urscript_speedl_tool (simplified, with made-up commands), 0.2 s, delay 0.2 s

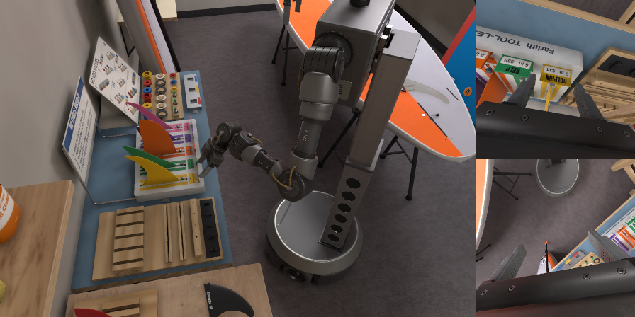R 200 598 1317, 0 100 0, -46 0 -89, 110. L -157 1023 912, -56 83 -10, 18 0 -98, 67. Base. Camera 1105, -1 73 68, 100 1 0

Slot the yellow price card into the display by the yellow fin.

right: speedl(in_tool([0.000, 0.000, 0.000, 0.00, 0.00, 0.00]), a=5)
right: rq_move(0)
left: speedl(in_tool([0.017, 0.004, -0.089, -0.02, -0.38, 0.00]), a=5)
left: rq_move(1)
set_base([0.000, 0.000, 0.00])
